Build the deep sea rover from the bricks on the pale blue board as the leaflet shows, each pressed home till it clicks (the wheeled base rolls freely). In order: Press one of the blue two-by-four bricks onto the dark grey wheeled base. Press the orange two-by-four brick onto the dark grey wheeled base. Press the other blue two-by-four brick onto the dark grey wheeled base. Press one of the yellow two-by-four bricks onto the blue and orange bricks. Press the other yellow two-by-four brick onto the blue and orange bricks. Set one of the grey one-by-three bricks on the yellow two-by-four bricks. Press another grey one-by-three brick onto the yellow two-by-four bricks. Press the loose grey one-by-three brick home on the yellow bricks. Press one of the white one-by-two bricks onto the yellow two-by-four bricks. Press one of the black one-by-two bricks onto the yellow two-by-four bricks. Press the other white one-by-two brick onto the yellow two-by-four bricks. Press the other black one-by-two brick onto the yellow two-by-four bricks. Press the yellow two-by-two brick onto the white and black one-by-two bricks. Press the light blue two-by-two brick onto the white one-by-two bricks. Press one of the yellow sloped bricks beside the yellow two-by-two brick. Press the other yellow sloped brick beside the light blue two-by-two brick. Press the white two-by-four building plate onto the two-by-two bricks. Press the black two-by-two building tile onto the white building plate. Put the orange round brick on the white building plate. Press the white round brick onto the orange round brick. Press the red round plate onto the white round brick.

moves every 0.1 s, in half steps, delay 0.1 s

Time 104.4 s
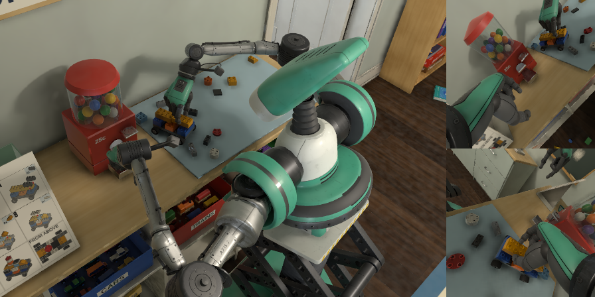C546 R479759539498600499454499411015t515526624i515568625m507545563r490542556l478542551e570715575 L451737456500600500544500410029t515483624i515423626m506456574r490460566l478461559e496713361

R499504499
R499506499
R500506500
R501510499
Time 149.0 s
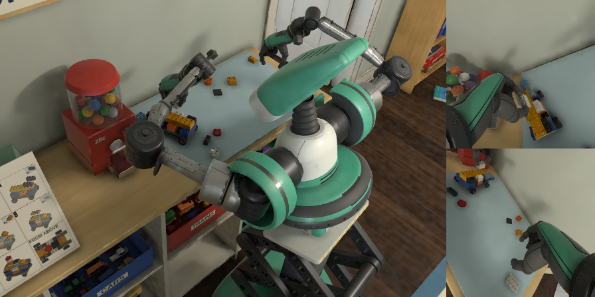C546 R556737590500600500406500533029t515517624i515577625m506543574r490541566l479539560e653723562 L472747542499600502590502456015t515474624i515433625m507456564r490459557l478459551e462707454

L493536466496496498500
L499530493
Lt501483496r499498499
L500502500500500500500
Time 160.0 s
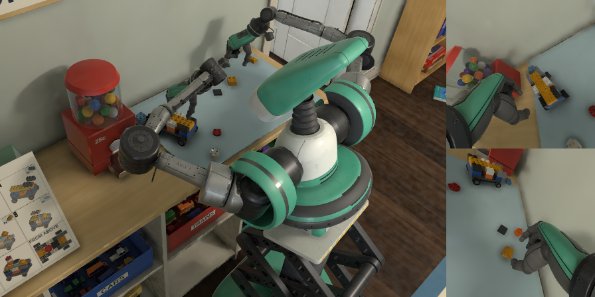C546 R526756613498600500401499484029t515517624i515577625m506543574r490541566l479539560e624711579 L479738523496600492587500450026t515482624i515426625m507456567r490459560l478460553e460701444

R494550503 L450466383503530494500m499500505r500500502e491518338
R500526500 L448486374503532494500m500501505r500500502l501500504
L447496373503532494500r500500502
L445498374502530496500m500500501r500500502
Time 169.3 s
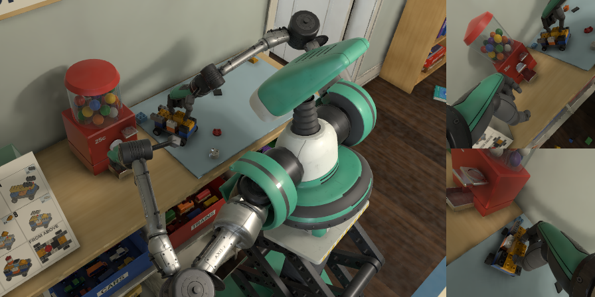C546 R478756538498600499411498547015t515526624i515567625m507545563r490543556l478542551e572692570 L452737456500600500545500411029t515483624i515423625m506456574r490459566l478461560e492721363

R501524499t504535485i506465484e493504498
R501526499r500501499e497508503
Rl500500499
hold
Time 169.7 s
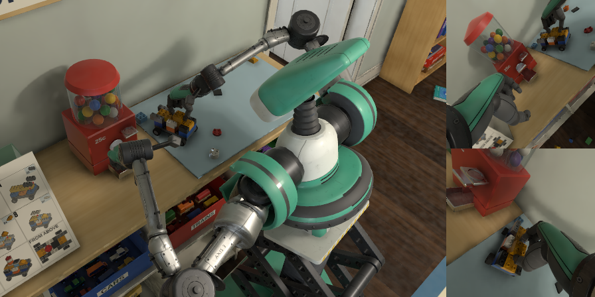C546 R477757538497600499411498546014t514527623i515567625m507545563r490543556l478542552e572691570 L452737456499600500545500411029t515483624i515423625m506456574r490459566l478461560e492721363

hold
R503514500t505532488i506467486
R503502500t504528490i505471489
R501494501t504525492i505474491
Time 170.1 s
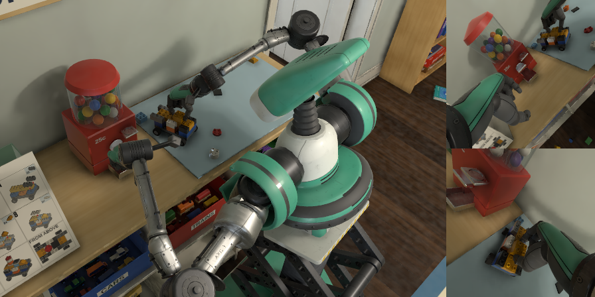C546 R478757538497600499411498546014t514527623i515567625m507545563r490543555l478542551e572691570 L452737456500600500545500411029t515483624i515423625m506456574r490459566l478461560e492721363

R500488500t503523493i502476492
Rt505521494i498478492
Rt506521494i499479493
Rt505521494i501481493
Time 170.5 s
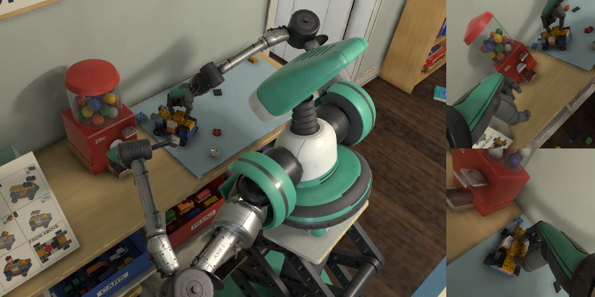C546 R478755538498600499411499546015t513526624i516566625m507545563r490543555l478542551e573690570 L451737456500600500545500411029t515483624i515423625m506456574r490459566l478461560e492721363

R500500500t503520494i502481494
Ri502482494
R501502499500502500500t502519495
R501504499500504500500
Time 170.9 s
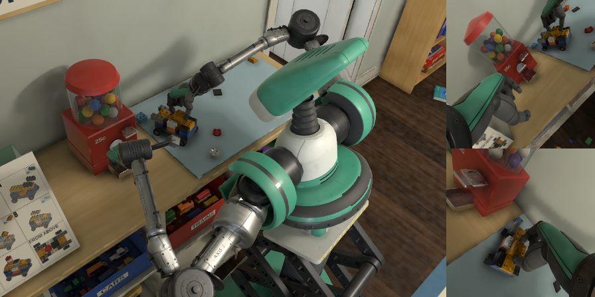C546 R478755538499600499411499546015t515526624i515567625m507545563r490543555l478542551e573690570 L451737456500600500545500411029t515483624i515423625m506456574r490459566l478461560e492721363

R500504500500504500500
R500504503
R500506503i502483495
R500506503
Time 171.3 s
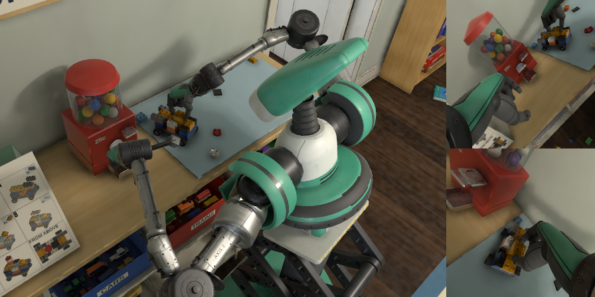C546 R478756538498600499412499548015t515526624i515566625m507545563r490543555l478542551e572691570 L451737456500600500545500411029t515483624i515423625m506456574r490459566l478461560e492721363

R501506501
R501508501
R501512501
R501514501
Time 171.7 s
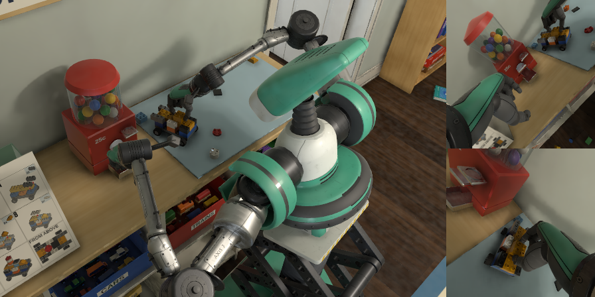C546 R478756538498600499412499548015t515526624i515567625m507545563r490543555l478542551e572691570 L451737456500600500545500411029t515483624i515423625m506456574r490459566l478461560e492721363

R501518499
R501522499
R503524500
hold
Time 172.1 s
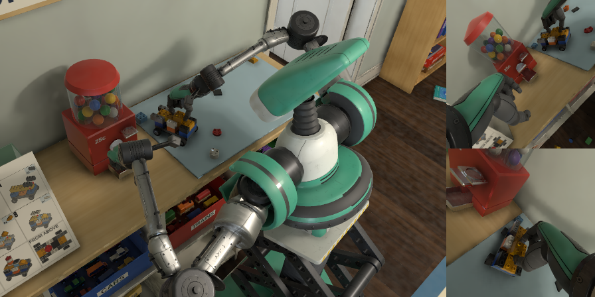C546 R477757538498600499412498548015t513526624i515567625m507545563r490543555l478542551e572691570 L452737456500600500545500411029t515483624i515423625m506456574r490459566l478461560e492721363

hold
hold
hold
hold
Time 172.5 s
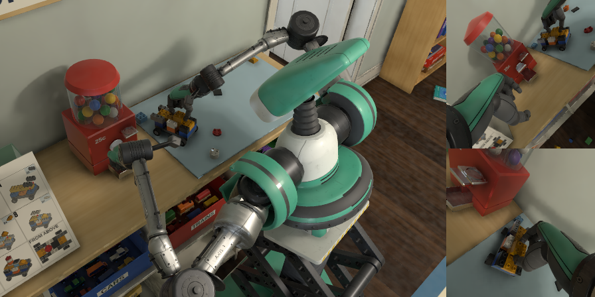C546 R478757538498600499412499548015t513527624i515567625m507545563r490543555l478542551e572692570 L452737455500600500545500411029t515483624i515423625m506456574r490459566l478461560e492721363

R501526501t504527491i505473490r500500501l501500501
R501528501t505534487i506465485
Rt505535486i506465484l501500500
R503530500i505464484
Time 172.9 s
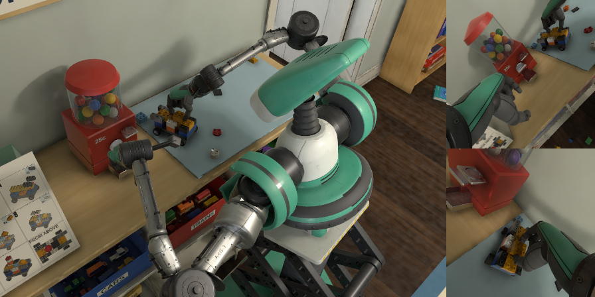C546 R477757538498600499413499549014t514527623i516567625m507545563r490543556l478542551e572692570 L452737455499600500545500411029t515483624i515423625m506456574r490459566l478461560e492721363

Rr500500499
R503530500
hold
hold
R501516501e499498499
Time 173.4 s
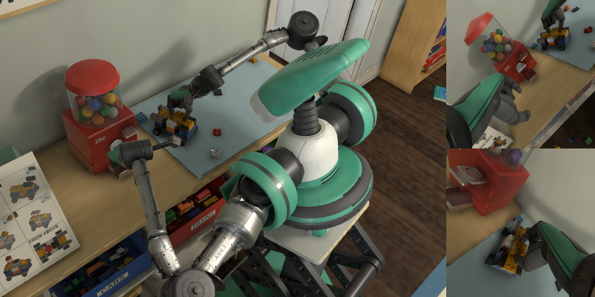C546 R477757538498600499413498549013t513528623i515568625m507545563r490543556l478542551e572692570 L452737455499600500545500411029t515483624i515423625m506456574r490459566l478461560e492721363

R501504501t504527491i504471489e502490496
R500500500t501510498i501490498e504492499
R500498500t500500499i501501500
R503496500t500500499i501502500
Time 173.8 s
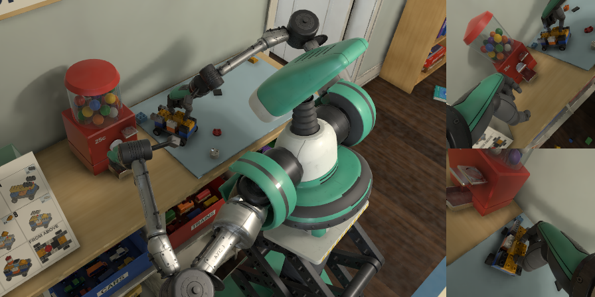C546 R477757538499600499412499548014t513527624i515567625m507545563r490543556l478542551e572690570 L451737456500600500545500411029t515483624i515423625m506456574r490459566l478461560e492722363

Rt500499500i501502500
R500496500t500499500i500502500
R500494500t500495500i500504500m500500502r500499501l500499501
R500484500t501495501m500499506r500499502
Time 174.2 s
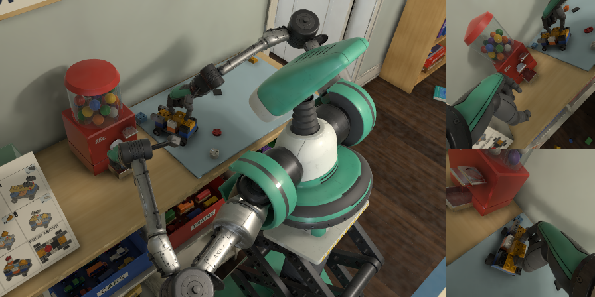C546 R478756538498600499412499548018t513525624i516571626m507545563r490543556l478542551e572690570 L451737456500600500545500411029t515483624i515423625m506456574r490459566l478461560e492721363

R500476500i500502500m500498507r500498506l500498505
R500472500t502499501m500499507r500499504l500499504
R500474500500498500500t501504500i499497500m500500506r500498508l501499507
R500482500500486500500t501506500i500495500
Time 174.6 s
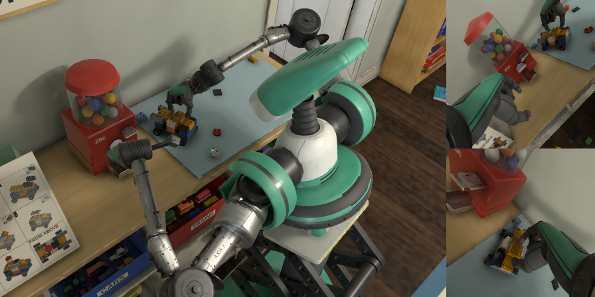C546 R478752538498600499412499548024t514520624i515574626m507543570r490541560l478540555e573689569 L451737456500600500545500411029t515483624i515423625m506456574r490459566l478461560e492721363

R500494500500470500500i500494500
R501500501500450500500t500505500i500494500
R501502501499434499500t500504500i500494500e529526523
R501500501499426499500t500504500i500494500
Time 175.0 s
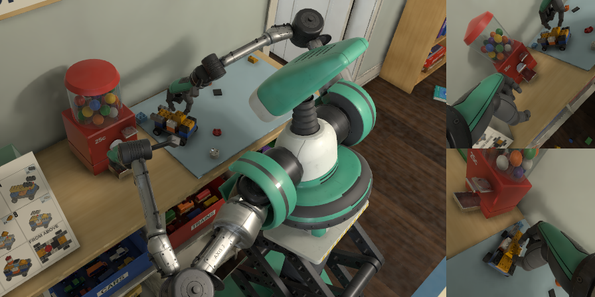C546 R478750538498600499403499525014t515527624i515567626m507543574r490540566l479539559e578692573 L451737456500600500545500411029t515483624i515423625m506456574r490459566l478461560e492721363

R500500500500422500500t500504500i500494500
R500502500500422500500t500504500i501494500
R500500503499422501500t500504500i501494500
R500500500499422501500t500505500i501495500
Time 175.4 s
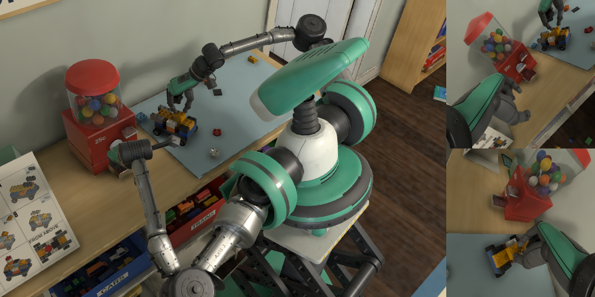C546 R478750538499600500402499479007t515531624i516561626m507544574r490540566l479539559e580699576 L451737456500600500545500411029t515483624i515423625m506456574r490459566l478461560e492721363

R501500501500422500500t500505500
R500500500500422500500t500501499i500498499e461536492
R500498500500426500500t500505498i500494498r500501499
R500502500500440500500t500502500i499500500r499500500
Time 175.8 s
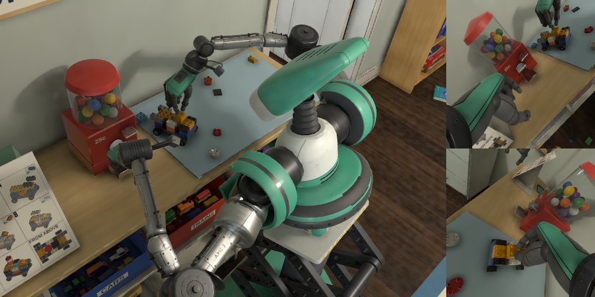C546 R478750539499600499427498432000t515536624i516556626m507544574r490540566l479539559e575708577 L451737456500600500545500411029t515483624i515423625m506456574r490459566l478461560e492721363

R500504500500458500500
R501504501500478500500
Ri500501500
R501500499500498500500
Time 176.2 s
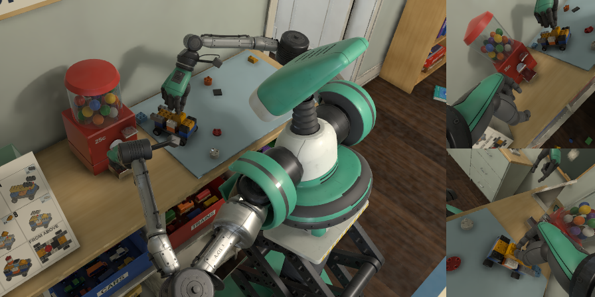C546 R478750539498600499452498412000t515538624i516555626m507544574r490540566l479539560e569712574 L451737456500600500545500411029t515483624i515423625m506456574r490459566l478461560e492721363

hold
R500500500
hold
R499504501
R500508500501498501500
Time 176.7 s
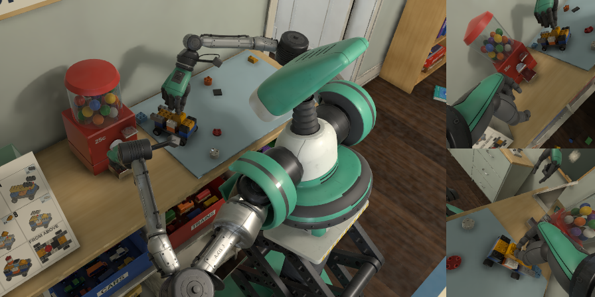C546 R478750539498600499453498412000t515538624i516556625m507544574r490540566l479539560e568712574 L451737456500600500545500411029t515483624i515423625m506456574r490459566l478461560e492721363

R500514500
R500518500
R501528501
R501534504
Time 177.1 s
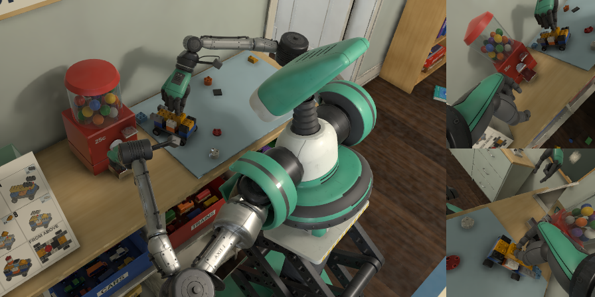C546 R477752538497600499453498412000t515537624i516555625m507544574r490540566l479539560e568713574 L451737455500600500545500411029t515483624i515423625m506456574r490459566l478461560e492721363

R501542504t499501500
R501548504502500496500i499504501e501510501
R503550506i499506502
Rt498505498i499507503
